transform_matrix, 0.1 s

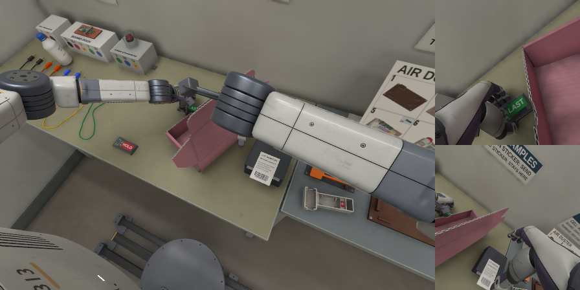R 506 -125 304, 0 0 -100, 100 0 0, 96, tips 15 -12 123, 21 106 124, 4 106 125, -13 107 122, -28 104 102. L 662 193 15, 0 0 -100, -100 -4 0, 43, tips 15 -16 125, 21 -75 126, 4 -73 126, -12 -73 122, -28 -66 109. Base. Camera 229 -204 734, 39 26 -88, 43 -90 -7
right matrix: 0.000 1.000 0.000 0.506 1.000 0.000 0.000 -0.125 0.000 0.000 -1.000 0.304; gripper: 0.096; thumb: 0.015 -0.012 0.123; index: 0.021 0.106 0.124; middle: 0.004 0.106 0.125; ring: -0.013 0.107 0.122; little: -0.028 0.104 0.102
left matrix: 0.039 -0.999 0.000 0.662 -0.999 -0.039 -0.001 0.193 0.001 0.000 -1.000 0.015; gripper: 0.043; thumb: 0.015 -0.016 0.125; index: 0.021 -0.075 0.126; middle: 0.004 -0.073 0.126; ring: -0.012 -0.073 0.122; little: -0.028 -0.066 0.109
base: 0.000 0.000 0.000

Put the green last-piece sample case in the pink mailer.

right matrix: 0.000 1.000 0.001 0.505 1.000 0.000 0.000 -0.125 0.000 0.001 -1.000 0.304
left matrix: 0.040 -0.999 -0.002 0.662 -0.999 -0.040 -0.002 0.193 0.002 0.002 -1.000 0.016; gripper: 0.027; thumb: 0.014 -0.016 0.125; index: 0.021 -0.070 0.126; middle: 0.004 -0.073 0.125; ring: -0.012 -0.068 0.122; little: -0.028 -0.061 0.109
